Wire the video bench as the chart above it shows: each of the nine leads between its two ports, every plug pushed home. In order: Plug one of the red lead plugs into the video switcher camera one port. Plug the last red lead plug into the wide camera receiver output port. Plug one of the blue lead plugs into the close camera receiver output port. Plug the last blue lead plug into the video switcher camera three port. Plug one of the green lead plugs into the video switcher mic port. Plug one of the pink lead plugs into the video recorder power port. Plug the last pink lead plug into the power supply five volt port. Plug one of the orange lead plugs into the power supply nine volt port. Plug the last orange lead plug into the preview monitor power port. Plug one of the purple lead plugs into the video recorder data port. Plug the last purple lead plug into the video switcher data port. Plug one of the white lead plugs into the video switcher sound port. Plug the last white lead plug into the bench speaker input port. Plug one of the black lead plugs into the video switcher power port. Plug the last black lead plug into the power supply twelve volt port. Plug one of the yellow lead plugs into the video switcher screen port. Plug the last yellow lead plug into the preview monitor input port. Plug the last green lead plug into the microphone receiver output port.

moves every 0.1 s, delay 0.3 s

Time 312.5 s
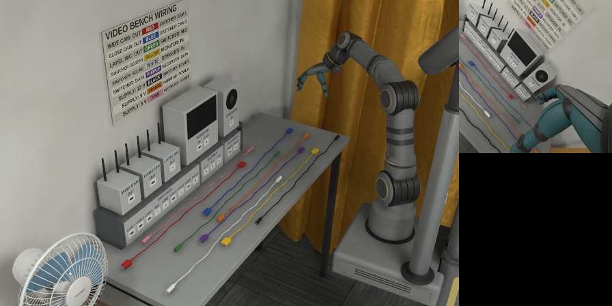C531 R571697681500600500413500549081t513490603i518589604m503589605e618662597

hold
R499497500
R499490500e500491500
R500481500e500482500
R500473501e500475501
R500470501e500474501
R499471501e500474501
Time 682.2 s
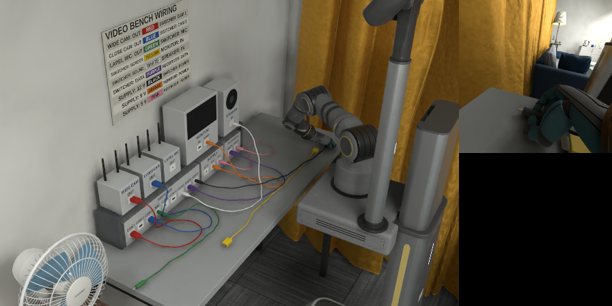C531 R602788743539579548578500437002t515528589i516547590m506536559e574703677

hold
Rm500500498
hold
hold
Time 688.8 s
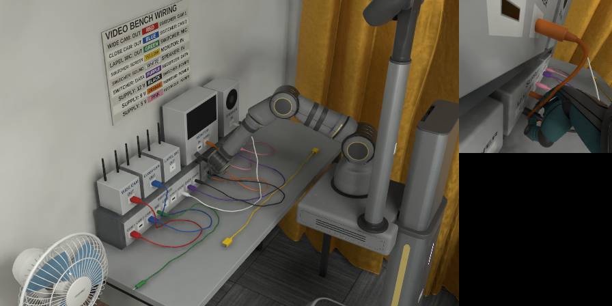C531 R484781678457586528555500583002t514528590i516547592m506538552e543684635

R497499501501499501500
R496499502501498501500
R494499502501498501500t503516492
R493499502501498502500
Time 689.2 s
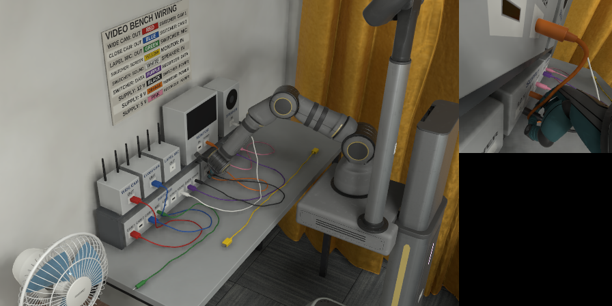C531 R483781679457586528555500583001t514528590i516547592m506538552e543684635

R493499502501498502500
R492498503501498502500
R491498504
R491499504
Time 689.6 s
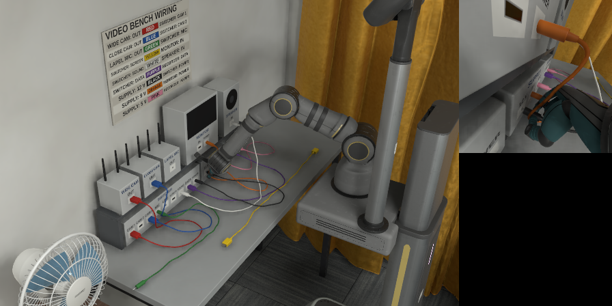C531 R483781679455585528554500584001t513529590i516547592m506538552e543684635

R492499503
hold
hold
hold
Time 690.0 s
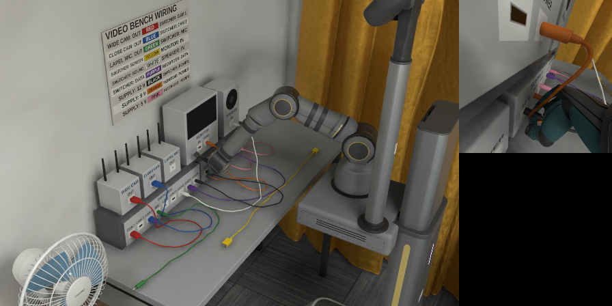C531 R482781679454584529553500585001t513529590i515548592m506538552e543685635

Rt504513494i503485491
R495500501t504512494i503486492
R496500500t503509496i502490494m500500503
R498500500t503503499i501497498m500499505
R499500499t502495501i500506499m500498507
R501500499t502498501i500503500m500500507
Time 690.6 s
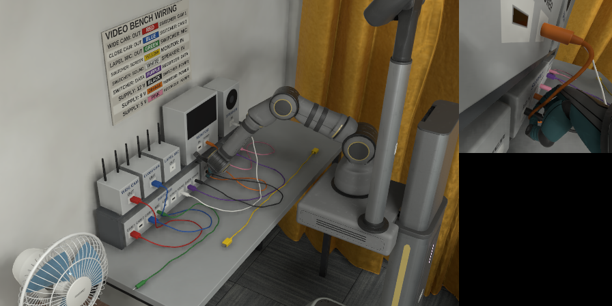C531 R481781680454584529553500585001t513529590i515548592m506538552e542685635

R502499498t501493502i499507500
R504497498t500495500i499506499
R505493497i499504500m500500502
R507488496i500501500
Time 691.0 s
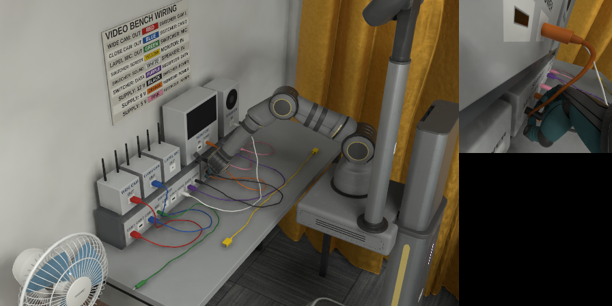C531 R481781679454584528552500585005t515527591i515552592m506536560e543684635

R510482495i500499500
R513476493i500499500
R515470493501500501500
R515465493501500502500
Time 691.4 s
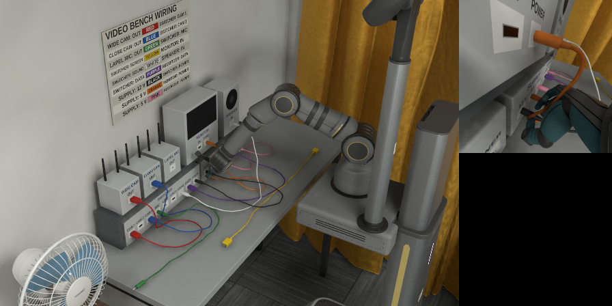C531 R483778678454584528552500585012t515522590i514557592m506537563e544682634

R514460494502500503500
R513456496502501504500
R513452498503502504500
R514451499502502503500
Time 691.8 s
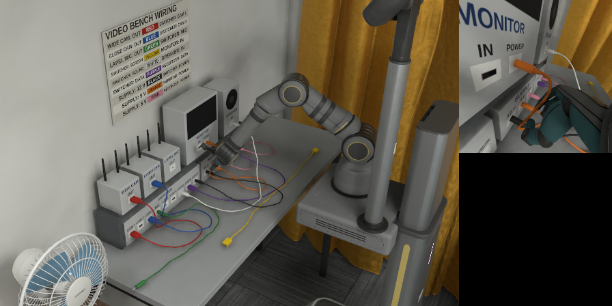C531 R488767675452583529552500585012t515522590i514556592m506537563e549672632

R516453498502502502500
R518458497
R520467495
R519475493500501500500
